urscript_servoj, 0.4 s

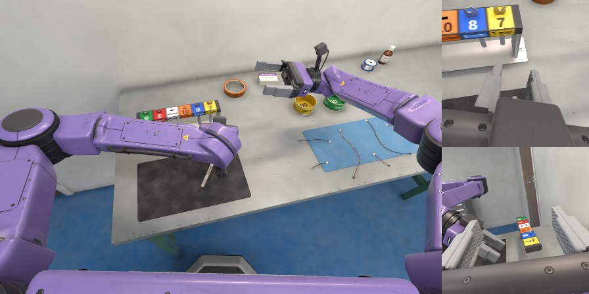R joints 92 35 62 59 60 -98 97, 601 -107 226, -13 98 16, 99 13 0, 94. L joints 85 26 84 118 -110 -109 126, 508 16 112, 74 2 -67, -4 -100 -7, 36. Torso joints 697. Camera 120 1 600, 55 1 -83, 2 -100 0
servoj([1.6054, 0.6133, 1.0878, 1.0225, 1.0406, -1.7174, 1.6883]) # right
rq_move(0) # right
servoj([1.4845, 0.4524, 1.4649, 2.0659, -1.9249, -1.9084, 2.2059]) # left
rq_move(157) # left
set_torso([0.697])

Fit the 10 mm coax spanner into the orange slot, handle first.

servoj([1.6071, 0.6148, 1.0874, 1.0252, 1.0400, -1.7158, 1.6878]) # right
servoj([1.4227, 0.4462, 1.5731, 1.8382, -1.3125, -1.8104, 1.7244]) # left
